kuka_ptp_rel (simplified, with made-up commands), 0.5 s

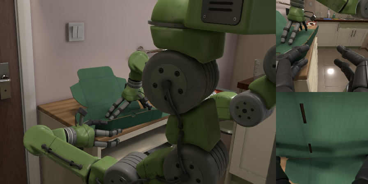R joints -12 29 37 48 43 -128 -37, 663 -91 867, 21 -1 -98, -6 100 -3, 126, tips 18 -102 127, 18 111 120, -18 102 129, -18 -102 129. L joints 22 -17 63 50 131 -133 53, 488 107 909, 13 -98 -17, -99 -14 0, 61, tips 18 41 147, 18 -36 146, -18 -42 147, -18 38 146. Torso joints 618. Base. Camera -285 562 1327, 77 -57 -29, -58 -81 5

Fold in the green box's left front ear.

R: SET_index({index_x 0.0, index_y -0.2, index_z -0.9})
L: PTP_REL {A1 -1.60, A2 7.11, A3 -3.63, A4 -4.32, A5 -2.26, A6 2.93, A7 -2.55}
L: GRIP(52.9)
L: SET_thumb({thumb_x 0.0, thumb_y 2.1, thumb_z 1.9})
L: SET_index({index_x 0.0, index_y -14.5, index_z 3.7})
L: SET_middle({middle_x 0.0, middle_y -5.6, middle_z 1.6})
L: SET_ring({ring_x 0.0, ring_y 9.6, ring_z 2.9})
